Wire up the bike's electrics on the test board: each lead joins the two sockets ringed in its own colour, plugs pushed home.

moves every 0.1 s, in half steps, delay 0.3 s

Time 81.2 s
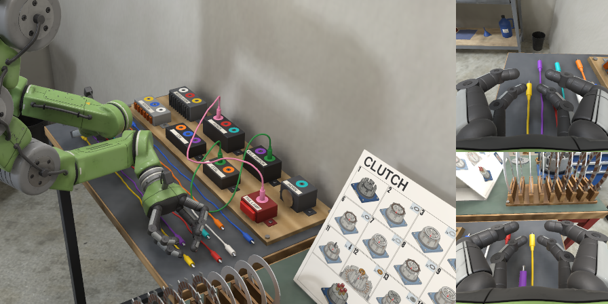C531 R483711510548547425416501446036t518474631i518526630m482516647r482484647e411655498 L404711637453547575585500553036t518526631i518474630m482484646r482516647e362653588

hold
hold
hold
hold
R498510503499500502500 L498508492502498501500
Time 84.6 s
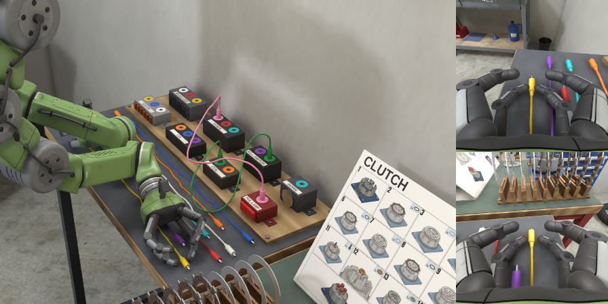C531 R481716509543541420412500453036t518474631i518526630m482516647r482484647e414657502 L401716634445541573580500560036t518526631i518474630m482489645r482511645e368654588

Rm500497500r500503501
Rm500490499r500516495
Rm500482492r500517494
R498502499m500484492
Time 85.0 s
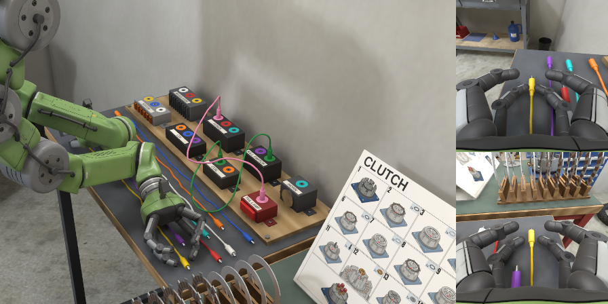C531 R481716509543541419412500453036t518474631i518526630m482516646r482479646e414657502 L401716634445541573580500560036t518526631i518474630m482489645r482511645e368654588

hold
Rm499489495r500509496
Rm499490495
Rm499490495
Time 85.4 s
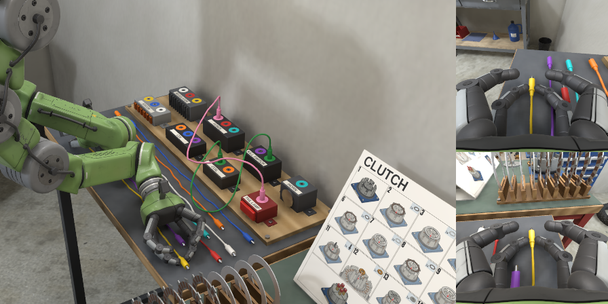C531 R481716509543541419412500453036t518474631i518526630m482511645r482488644e414657502 L401716634445541573580500560036t518526631i518474630m482489645r482511645e368654588

Rm499490495
Rm499490495
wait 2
R499490502502500501500 L501490498498500499500
R500478504505500503500 L504478498495500497500
R504462512513500506500 L513462499489500491500
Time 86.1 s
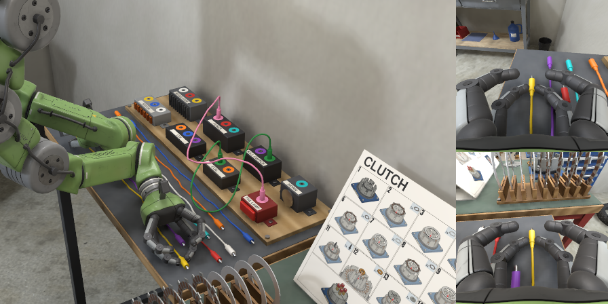C531 R481716509543541420412500453036t518474631i518526630m482511644r482488643e414657502 L401716634445541573580500560036t518526631i518474630m482489645r482511645e368654588

R507450519518500509500 L520450498484500488500
R509452520520500510500 L522452500482500487500
R508464517515500510500 L519464500484500488500
R505482510508500505500 L512482500
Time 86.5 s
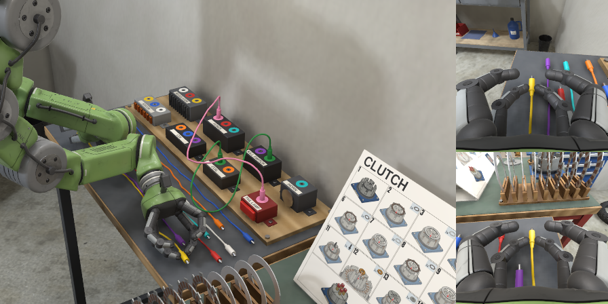C531 R481712510542546422412500453036t518474631i518526630m482511644r482488643e413655501 L403712634447546571580500560036t518526631i518474630m482489645r482511645e366653588

R502494504 L504494500498500499500
hold
hold
R496496510503502499500 L501496503499498497500
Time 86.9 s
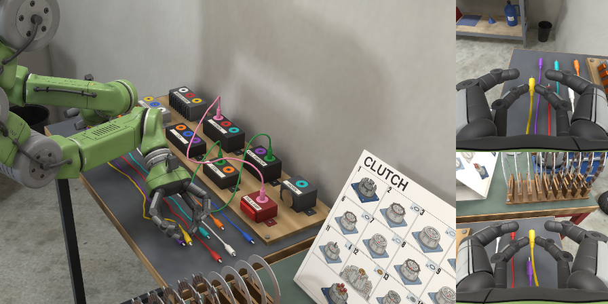C531 R483705514539557428412499452036t518474631i518526630m482511644r482488643e412652500 L407704633451557566580500560036t518526631i518474630m482489645r482511645e363649588

R492490523504502500500 L504490509497496493500
R487478546512506500500 L508482517491494487500
R486468567518510502500 L511474524488490481500
R484460589525512502500 L515470529487486475500e500500500
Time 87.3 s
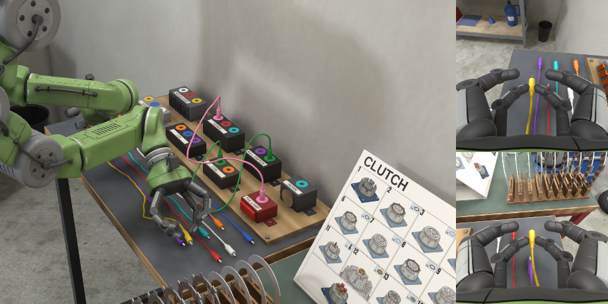C531 R483704515538558428412500453036t518474631i518526630m482511644r482488643e413652501 L407704634451558565580499560036t518526631i518474630m482489645r482511645e363649588

R478456605529516502500 L517468532485484471500
R475456614534518503500 L518468535483482470500
R474460619536518504500 L520472536485484471500
R475462622536518504500 L521474537486484470500
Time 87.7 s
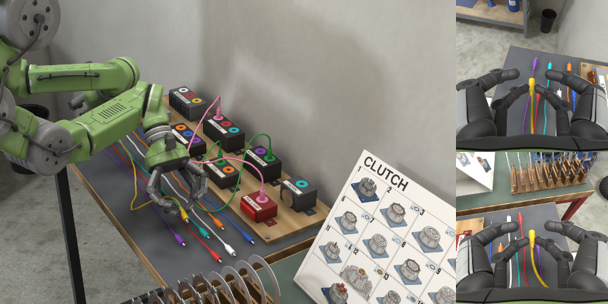C531 R480698529534567434409505458036t518474631i518526630m482511644r482488643e417648507 L410699638455569557574494566036t518526631i518474630m482489645r482511645e363649588

R474464623536518504500 L520474536484484469500
R472466622536518504500 L520474536483484470500
R472468622538520503500 L520476536483482470500
R472472622538518503500 L520476536483482470500
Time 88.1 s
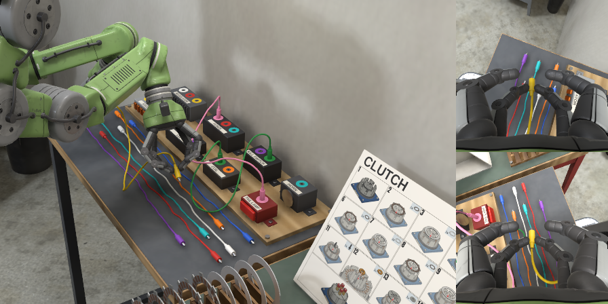C531 R474690556525582449405512473036t518474631i518526630m482511644r482488643e423638519 L415694646466584542563487577036t518526631i518474630m482489645r482511645e366647589

R473476625537518502500 L522478536484484469500
R472480627536518504500 L522482536484484469500
R473480625537518505500 L523484538485484471500
R477482623538518503500 L524486537485482471500
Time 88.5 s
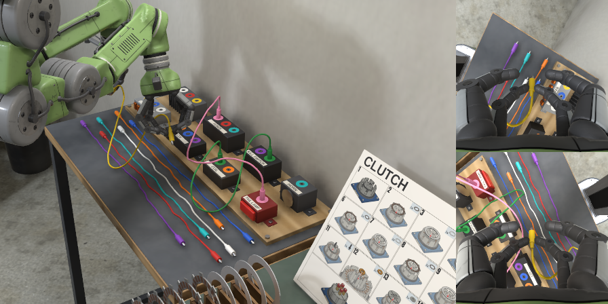C531 R468684583517593469402515490036t518474631i518526630m482511644r482488643e427631532 L420689654482595526549485586036t518526631i518474630m482489645r482511645e370644593

R481484620537518502500 L524486534484482469500
R496490614537516502500 L525488535484484469500
R514500608537516502500 L525494535483484470500
R533508604535516501500 L526502533483484470500
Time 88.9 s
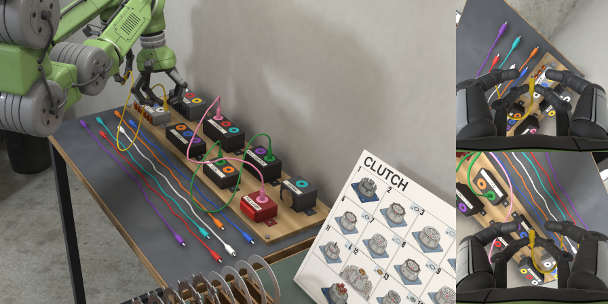C531 R462680612512599492401513507036t518474631i518526630m482511644r482488643e429628544 L426686663501599513534487593036t518526631i518474630m482489645r482511645e374642599

R548514599533516500500 L527508532484482469500
R554518594532514501500 L525518528487484473500
R553522588532514501500 L521526523489488476500
R544530573527512498500 L515534514494492484500
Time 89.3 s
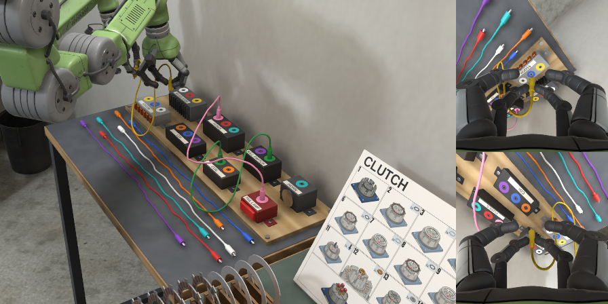C531 R464680637511598514403508522036t518474631i518526630m482511644r482488643e433627555 L433685671523597502519493598036t518526631i518474630m482489645r482511645e376641607

R535540553522510500500 L508540505496494491500
R521546530514506500500 L503542499
R511550512508502498500 L501540498
R503542502 L499530497
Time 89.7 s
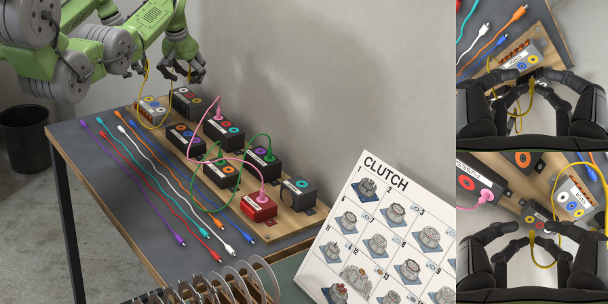C531 R475685657512594532405501532036t518474631i518526630m482511644r482488643e439626564 L438691676540592496509500600036t518526631i518474630m482489645r482511645e376643611

R501528498 L498518496
R499512497 L498508496
R500502496
hold
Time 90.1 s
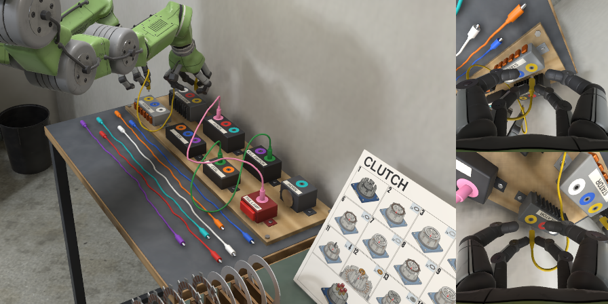C531 R478695662513592538406499535036t518474631i518526630m482511644r482488643e441628567 L439700677541591496508501600036t518526631i518474630m482489645r482511645e376646611

hold
hold
hold
hold
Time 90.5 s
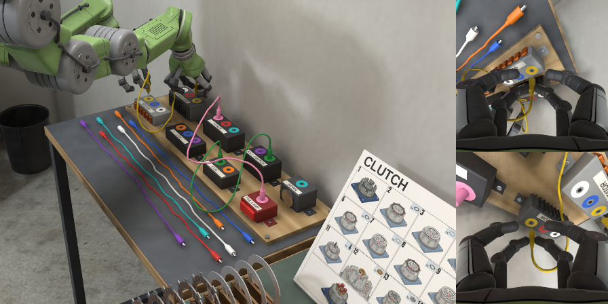C531 R478697662513591538406499535036t518474631i518526630m482511644r482488643e441628567 L438701676541591496508500600036t518526631i518474630m482489645r482511645e375647611

R499496494 L500496496
hold
hold
hold
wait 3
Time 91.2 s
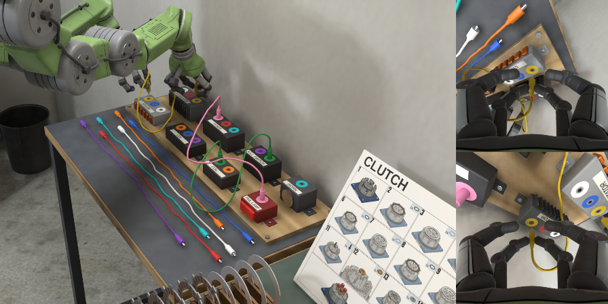C531 R478697662513591538406499535036t518474631i518526630m482511644r482488643e441629566 L439701676541591496508500600036t518526631i518474630m482489645r482511645e375647611

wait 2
R499504497504500498500 L499506497498500499500
R499512497505502496500 L499512497
R499512497 L499512497
R499508497 L499510497500500500500
R499508497 L501508498
R499508497 L501508498
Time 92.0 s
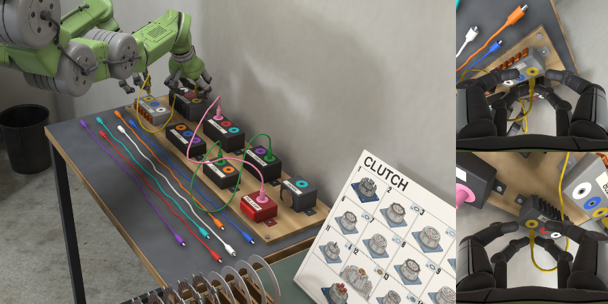C531 R478699662514591540406500535036t518474631i518526630m482511644r482488643e440630565 L439702676542591495508501600036t518526631i518474630m482489645r482511645e375647611

R499508497 L499508497
R499506497 L498508496
R498508496 L498508496
R498510496 L499508497
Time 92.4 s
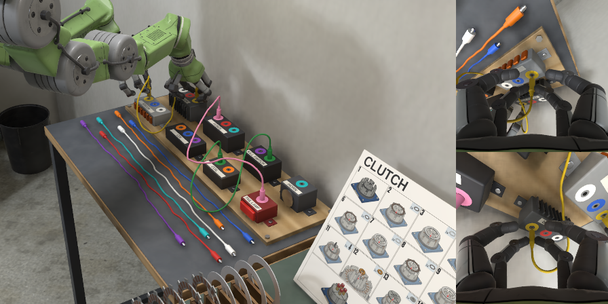C531 R478701662515591540407500536036t518474631i518526630m482511644r482488643e440631566 L439705676541591495508502600036t518526631i518474630m482489645r482511645e376648611

L499508497499500502500
hold
hold
hold
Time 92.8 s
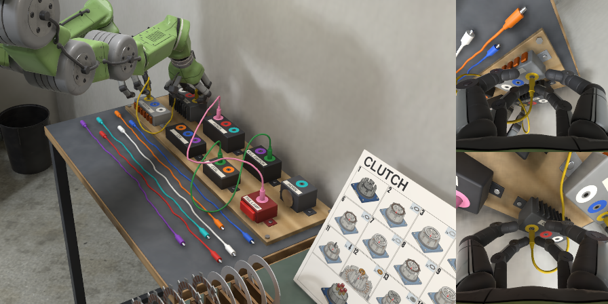C531 R478702662515590540407500536036t518474631i518526630m482511644r482488643e440631566 L439706676542591496508501600036t518526631i518474630m482489645r482511645e376648611

R499508494 L500508496
R499512494 L499510494
R499514494 L499514494
R499514494 L499516494
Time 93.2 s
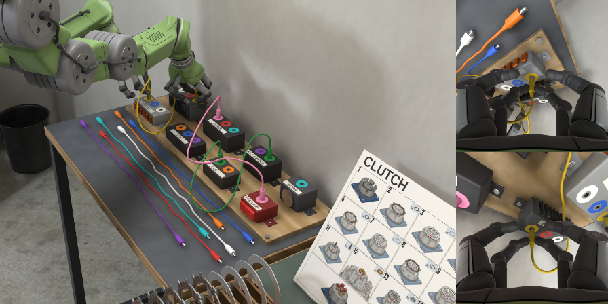C531 R478702662515590541407500536036t518474631i518526630m482511644r482488643e440631566 L439706676542591495508502600036t518526631i518474630m482489645r482511645e376648612

hold
hold
hold
Rm500510499r500490499
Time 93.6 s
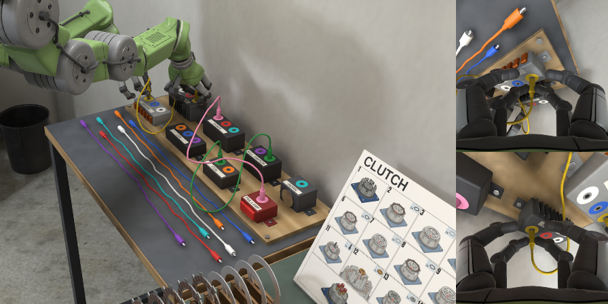C531 R478703662515590541407500536036t518474631i518526630m482511643r482488643e440631566 L439706676542591496508501600036t518526631i518474630m482489644r482511644e376648611

Rm500508498r500492498
Rm500508498r500492498
R500498500m500505501r500496501
Rm500500503r500502503
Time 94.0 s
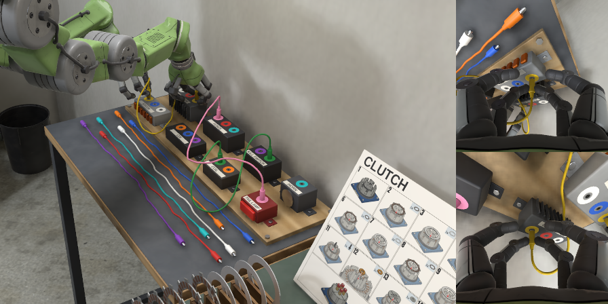C531 R478703662515590541407500536036t518474631i518526630m482511643r482487642e440631566 L439707676542590496508501600036t518526631i518474630m482489644r482511644e376648611

Rm500496503r500506503
Rm500496503r500505503
Rm500498503r500502503
Rm500500502
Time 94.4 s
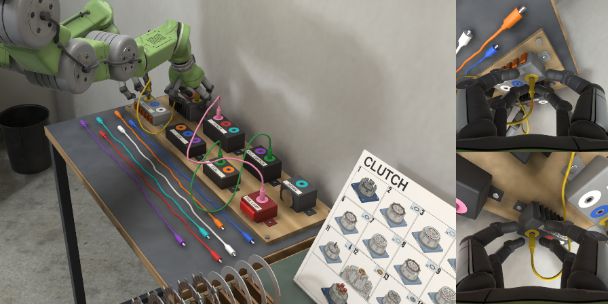C531 R478704662515590540407500536036t518474631i518526630m482520643r482480642e440631566 L439707676542590496508501600036t518526631i518474630m482489644r482511644e376648611

hold
hold
hold
Lm500494500r500506500
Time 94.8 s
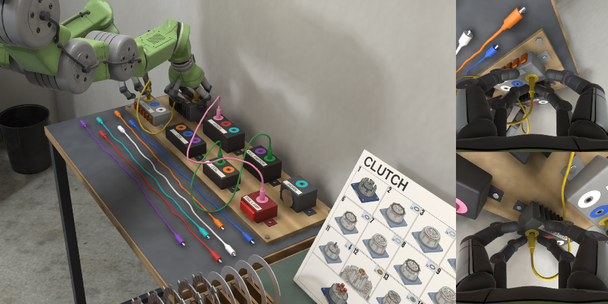C531 R478704661515590540407500536036t518474631i518526630m482517647r482484646e440631566 L439707676542591496508501600036t518526631i518474630m482489644r482511644e376648611

Lm500491499r500509499
Lm500492498r500508498
Lm500492499r500508499
Lm500499502r500501502
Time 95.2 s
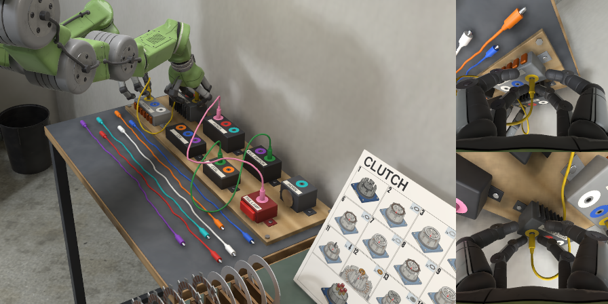C531 R478704661515590540407500536036t518474631i518526630m482517647r482484647e440631566 L439708676542591495508502600036t518526631i518474630m482488644r482513644e376648611

Lm500502503r500497503
Lm500504503
Lr500496502
Lr500498501
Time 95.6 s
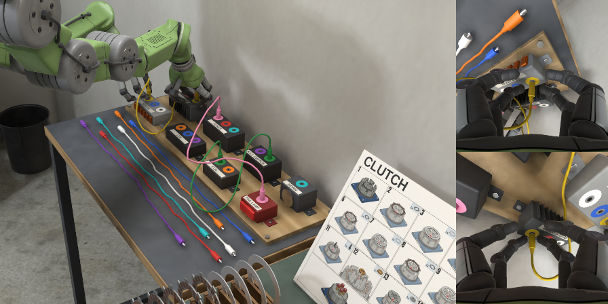C531 R478704662515590540407500536036t518474631i518526630m482517647r482484647e440631566 L439708676541591495508502600036t518526631i518474630m482480644r482521644e376649611

hold
hold
hold
R499486494 L499486497
